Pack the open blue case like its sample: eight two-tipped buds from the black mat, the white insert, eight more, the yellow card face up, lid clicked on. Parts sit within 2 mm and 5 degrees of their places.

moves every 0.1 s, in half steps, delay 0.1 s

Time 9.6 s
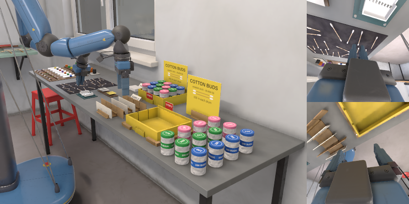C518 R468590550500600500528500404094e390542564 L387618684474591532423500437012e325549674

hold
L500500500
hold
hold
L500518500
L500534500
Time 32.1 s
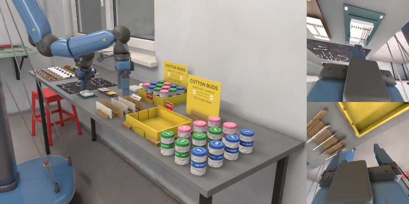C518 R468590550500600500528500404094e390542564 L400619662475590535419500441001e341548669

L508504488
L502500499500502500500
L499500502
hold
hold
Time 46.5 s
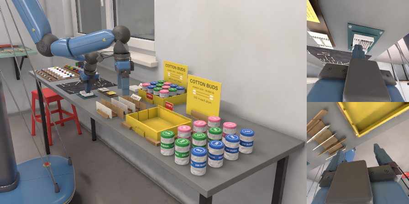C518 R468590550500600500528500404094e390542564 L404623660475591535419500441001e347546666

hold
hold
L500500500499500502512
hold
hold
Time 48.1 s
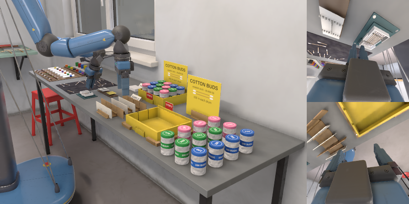C518 R468590550500600500528500404094e390542564 L406618670465591524444500417012e349546669

L511498564500440500500
L513498562500438500500
L513500564502438501500
L513500564502440501500
L515500563500440500500
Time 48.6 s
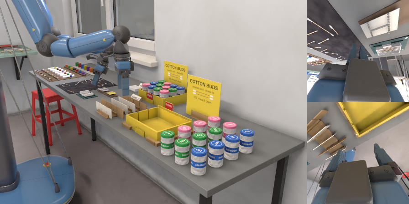C518 R468590550500600500528500404094e390542564 L409618688457590500500500400012e357544677

L515500563501438498500
L515500563502438499500
L516504561502440501500
L515510554500448500500
L514516546500456500500
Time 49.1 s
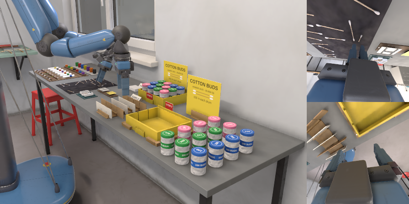C518 R468590550500600500528500404094e390542564 L414619705465591477555500417012e365540688

L509518532500470500500
L506516521501482498500
L502516509
L500514500
L501512498
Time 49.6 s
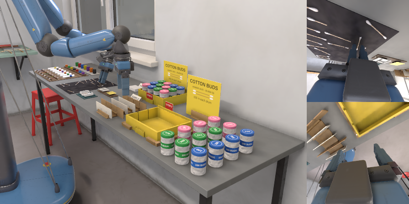C518 R468590550500600500528500404094e390542564 L416624711471591470571500430012e369535696

L500506500
L500502500
hold
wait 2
L500500500500500500487
hold
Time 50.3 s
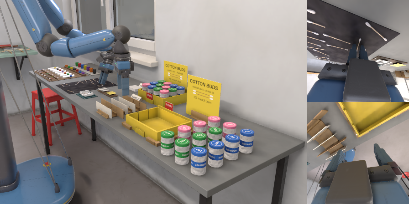C518 R468590550500600500528500404094e390542564 L416625711471591470571500430012e370535696

hold
hold
hold
hold
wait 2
L500490500
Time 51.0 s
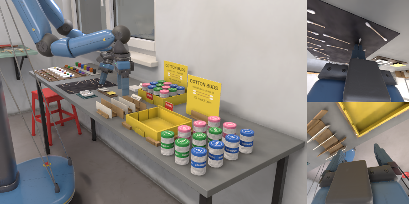C518 R468590550500600500528500404094e390542564 L416625711471591470571500430001e370535696

L499482498500502500500
L495476488500510500500
L493472475500522500500
L489474459500538500500
L486482448499552502500
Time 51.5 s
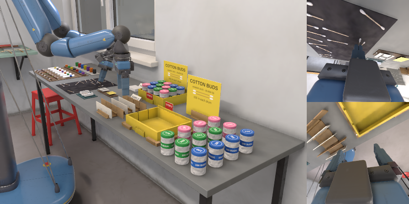C518 R468590550500600500528500404094e390542564 L415620708468591474562500421001e367538693

L484490441499558502500
L484494439500560500500
L485498437500562500500
L485500437500562500500
L486500440500560500500
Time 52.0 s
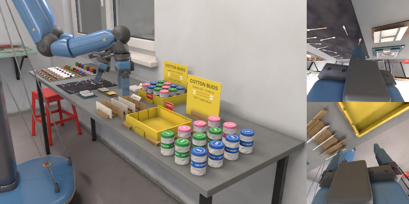C518 R468590550500600500528500404094e390542564 L411618691458591496509500400001e360542681

L489500438500560500500
L489500438499562502500
L489502438499562502500
L491502437500560500500
L489502438500560500500
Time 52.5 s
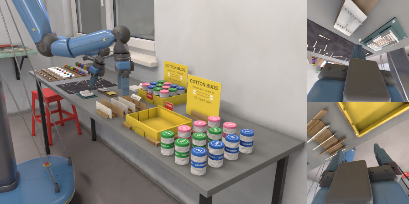C518 R468590550500600500528500404094e390542564 L407618674463590521451500413001e353545671

L491504445498554499500
L494508455498544499500
L497506468500530500500
L497504482500516500500
L498504493
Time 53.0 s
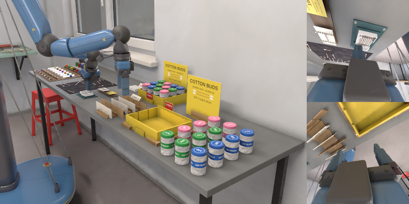C518 R468590550500600500528500404094e390542564 L406619661475590534420501440001e347546667

L501502498
L500500500500500500500
hold
hold
L500504500
L500508500499500502500
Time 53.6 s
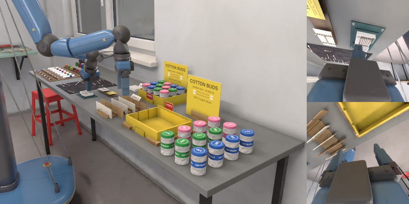C518 R468590550500600500528500404094e390542564 L405620661475591535419501441001e347546667

L500512500
L500514500
L500510500
L500504500
L500502500
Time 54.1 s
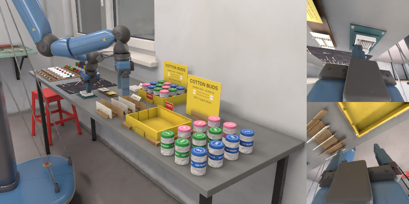C518 R468590550500600500528500404094e390542564 L405623661475590534419500441001e348546666

hold
hold
hold
L500498500500500500512
hold
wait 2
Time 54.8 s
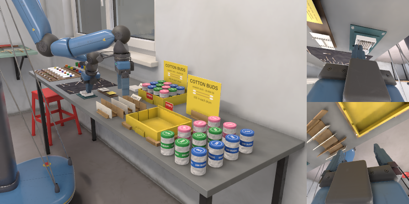C518 R468590550500600500528500404094e390542564 L406623661475590534419500441007e348546666

hold
hold
L500486500
L499474502
L497480518
L495490538
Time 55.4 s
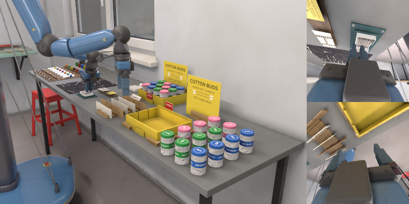C518 R468590550500600500528500404094e390542564 L406620661475590534419500441012e348546667

L492494564
L492494585
L490498597
L491500602
L489500601
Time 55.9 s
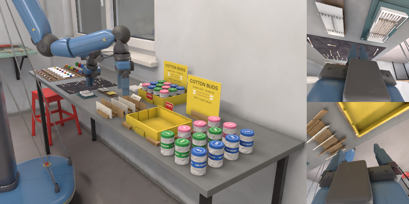C518 R468590550500600500528500404094e390542564 L404618680475591534419499441012e342548672

L489498601501502498500
L489500603
L491502602
L493508590
L493516575
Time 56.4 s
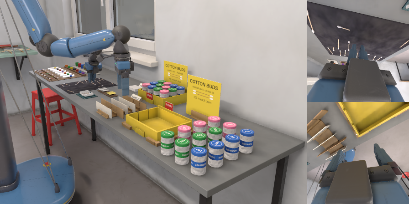C518 R468590550500600500528500404094e390542564 L401618708475591533419500441012e339548676

L496518551
L498518529
L500518513
L501518504
L500512500
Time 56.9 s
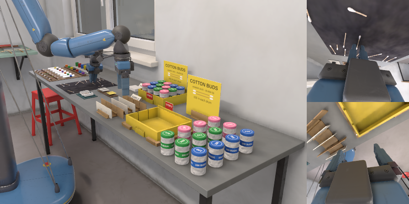C518 R468590550500600500528500404094e390542564 L400623720475591534419500442012e341548678

L500506500
hold
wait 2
L500500500500500500487
L500502500
hold
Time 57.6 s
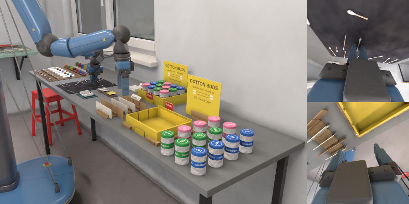C518 R468590550500600500528500404094e390542564 L400625720476591534419500442012e342548678

hold
hold
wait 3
L498492499
L499482496
L501472482
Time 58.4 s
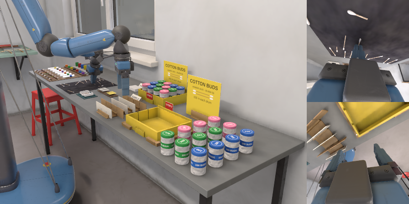C518 R468590550500600500528500404094e390542564 L400625720476591534419500442001e342548678

L505466462
L508472438
L510482417
L510492407
L512498401
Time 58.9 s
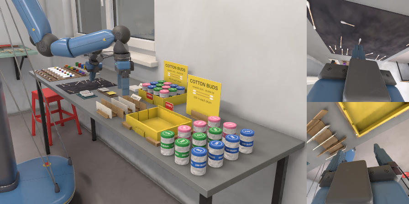C518 R468590550500600500528500404094e390542564 L402618707476591534419500442001e338548675

L513500400
L513502400
L513502400
L513502400
L511504412500498500500
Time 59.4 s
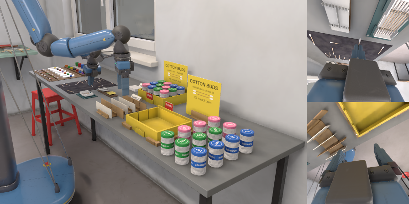C518 R468590550500600500528500404094e390542564 L405618679476591535419500442001e342548671

L509508428
L506508450
L505506470
L502504486
hold
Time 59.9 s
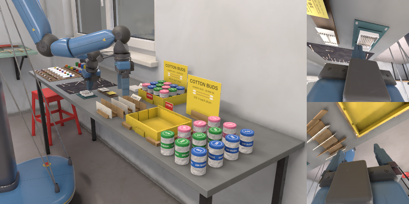C518 R468590550500600500528500404094e390542564 L407619662475590535419501441001e348546667

hold
hold
L499504502
L499508502498500499500
L500512500
L498514499
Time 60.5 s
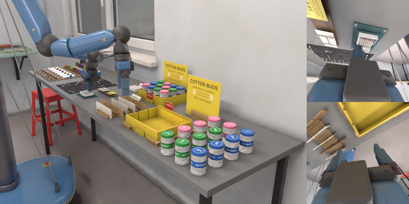C518 R468590550500600500528500404094e390542564 L407620662475591534419500441001e348546667

L500510500
L500506500
hold
hold
hold
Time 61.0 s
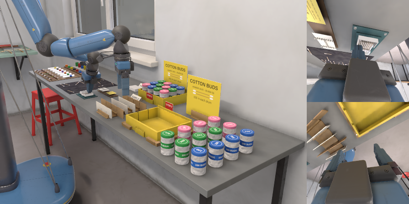C518 R468590550500600500528500404094e390542564 L407623662475591534419500441001e349546666

L500500500500500500512
hold
hold
hold
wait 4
L500486500
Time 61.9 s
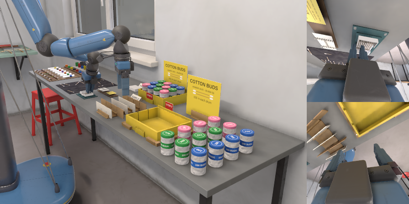C518 R468590550500600500528500404094e390542564 L407623662475591534419500441012e349546666

L502474501
L508478509495500496500
L518488516490500493500
L532494526482500489500
L542498535478502483500
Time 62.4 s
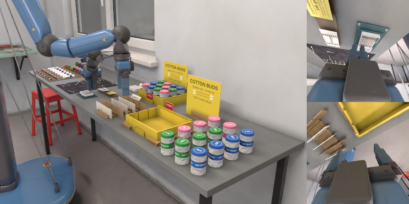C518 R468590550500600500528500404094e390542564 L409619663478593530419500441012e347546668

L547500539475502480500
L549500539475502480500
L546504536476500481500
L537508530480500484500
L525510520486500490500
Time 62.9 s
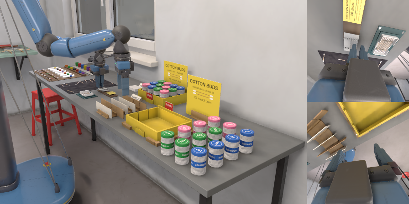C518 R468590550500600500528500404094e390542564 L422619673495600507419500442012e346547673

L516508511493500494500
L507504504497500497500
hold
hold
hold
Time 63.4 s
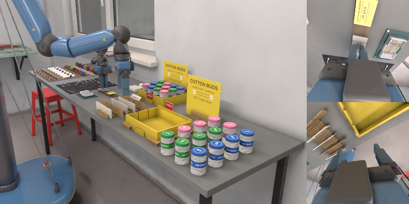C518 R468590550500600500528500404094e390542564 L426621676500600500419500442012e347547674

hold
L498508501500502500500
L496514501
L496512501
L500506500
L500502500
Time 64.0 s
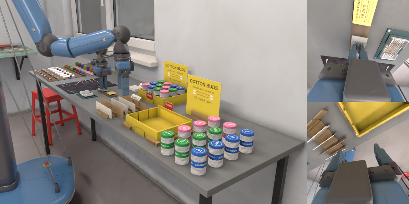C518 R468590550500600500528500404094e390542564 L425623676500600500418500443012e347547674

hold
hold
L500498500500500500487
hold
L500500500
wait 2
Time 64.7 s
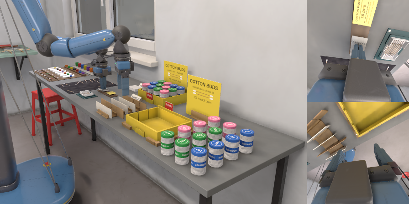C518 R468590550500600500528500404094e390542564 L425623676500600500418500443001e347547674

hold
L500494500
L497488497
L483484487499500502500
L467482472501500504500
L445486453500498508500
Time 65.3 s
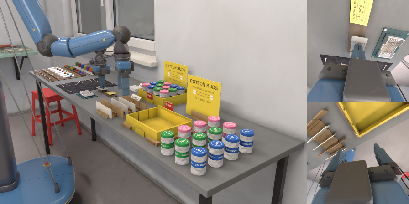C518 R468590550500600500528500404094e390542564 L423620674499600500418499443001e345547674

L431492438499498510500
L431500438497498510500
L440504447497498510500
L456504464498498508500
L475504478
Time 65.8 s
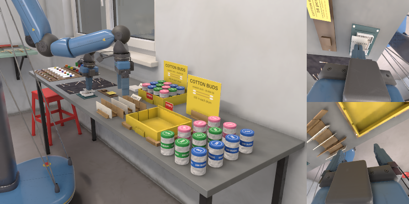C518 R468590550500600500528500404094e390542564 L406620659491600499419492441001e334549673

L488504490499500502500
hold
hold
hold
L500500500
L501504498
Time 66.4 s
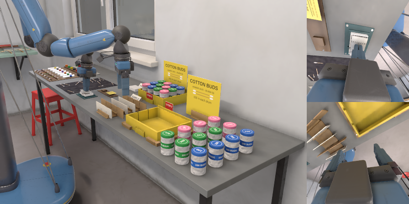C518 R468590550500600500528500404094e390542564 L403620658489599499420491441001e332549673

L501506498500502500500
L500504500
L500502500
L503500497
L503500497496500499500
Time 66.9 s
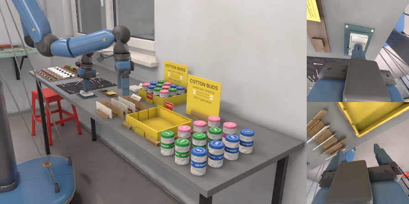C518 R468590550500600500528500404094e390542564 L403621657489599499419491442001e332549673

L502502499493498496500
L502504501493498494500
L503502503
hold
L502504501501500498500
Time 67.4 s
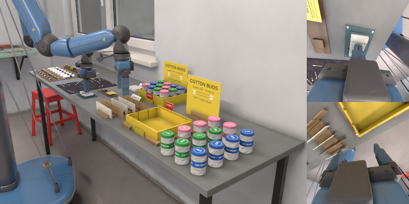C518 R468590550500600500528500404094e390542564 L404622658492600495419491441001e331549673

L500506500504500495500
L500508500507500490500
L498508499507500490500
L498506499504500493500
L500504500504500495500
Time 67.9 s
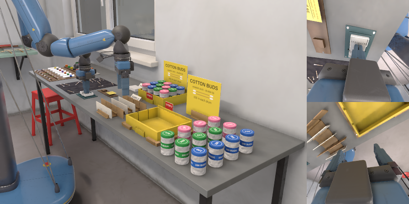C518 R468590550500600500528500404094e390542564 L404624657499600499419498441001e328549674

hold
hold
L500500500500500500511
hold
hold
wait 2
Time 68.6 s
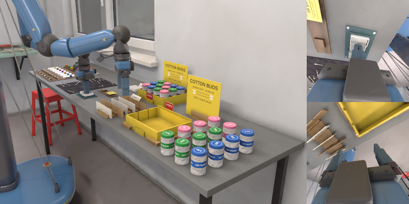C518 R468590550500600500528500404094e390542564 L404624657500600500419501441003e327549674

hold
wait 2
L500486500
L501474502
L506480516501504502500
L513490533505506506500
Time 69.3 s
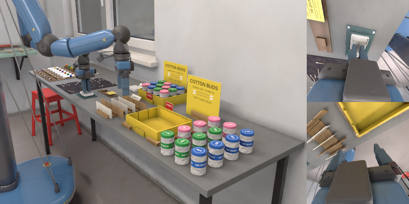C518 R468590550500600500528500404094e390542564 L404621658500600501419501441012e327549674

L526494555510508507500
R500500500 L533496572512510508500
L539496582514512508500
L539496588516512509500
L539496588516512509500
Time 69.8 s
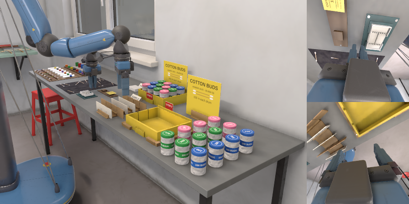C518 R468590550500600500528500404094e390542564 L411619674494599510414500449012e336548673

L541496589518514509500
L541498589519514508500
L541498589517514507500
L541498589517514507500
L541500587519512506500
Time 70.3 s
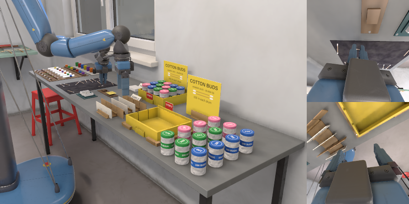C518 R468590550500600500528500404094e390542564 L423619698488596526408500460012e352545676

L536506577517510505500
L530512563513510504500
L521516544510508503500
L512518524
L505518510502502499500
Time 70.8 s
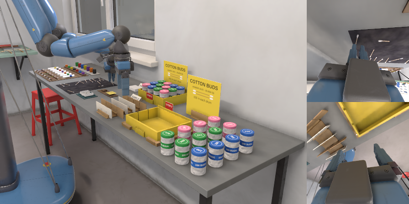C518 R468590550500600500528500404094e390542564 L432621717487591539405500469012e366540681

L500516500
L501512498
L502506501500500500500
L500502500
hold
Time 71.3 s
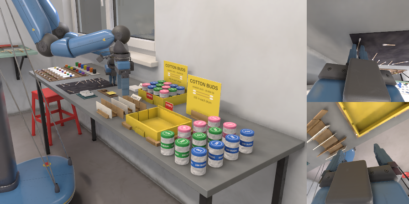C518 R468590550500600500528500404094e390542564 L433625719487591540405500470012e369539682

hold
hold
hold
L500500500500500500488
hold
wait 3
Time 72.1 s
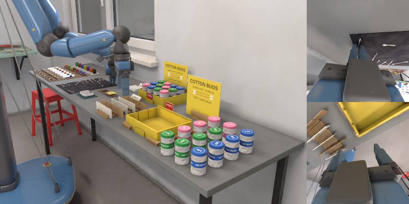C518 R468590550500600500528500404094e390542564 L432625719487591540405500470002e369539682

hold
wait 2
L498492499
L497482497
L490472483500498500500
L483466466500494500500
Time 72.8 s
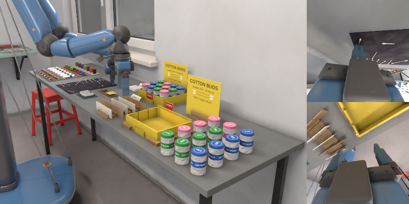C518 R468590550500600500528500404094e390542564 L432624718487591540405500469001e367539681

L471474444500492500500
L461484426500490500500
L454492416500488500500
L453498411500486500500
L452500409499486502500
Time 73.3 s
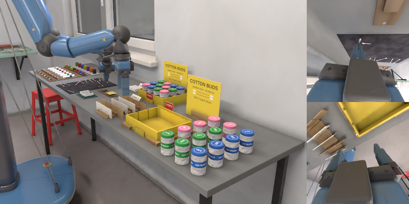C518 R468590550500600500528500404094e390542564 L423618702484591539408501462001e355544675

L452502409499486502500
L454502409500486500500
L454502409500486500500
L452502409499486502500
L454502409498486501500
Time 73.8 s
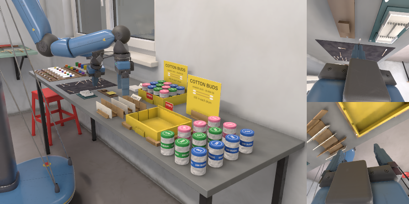C518 R468590550500600500528500404094e390542564 L410618677479590538413501450001e346547670

L459504419498488499500
L465508434500490500500
L476508453499492502500
L487506473
L495504488498498499500
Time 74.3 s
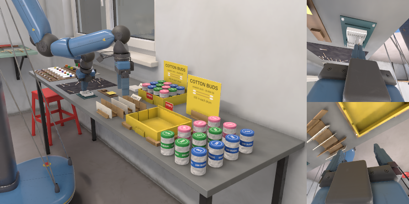C518 R468590550500600500528500404094e390542564 L400619657476590535419501442001e342547667

hold
hold
hold
L502504501
L502508499
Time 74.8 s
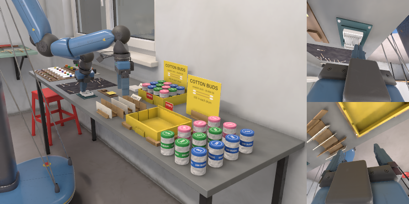C518 R468590550500600500528500404094e390542564 L399620656475591534419500441001e342547667

L501508498
L500506500
hold
hold
hold
L498500499499500502512
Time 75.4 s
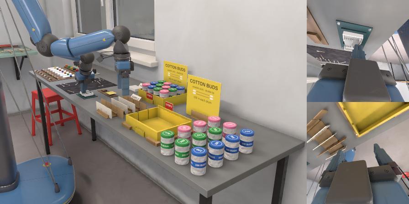C518 R468590550500600500528500404094e390542564 L399621656475591534419500441001e343547667

hold
hold
hold
hold
hold
L500490500
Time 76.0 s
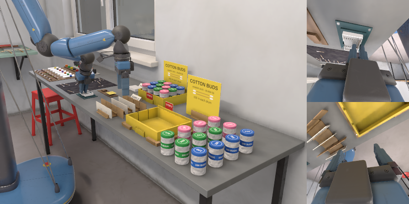C518 R468590550500600500528500404094e390542564 L399621656475590534419500441012e343547667

L499484504
L492486519500506500500
L487492536500512500500
L478496560500518500500
L469498578501522498500
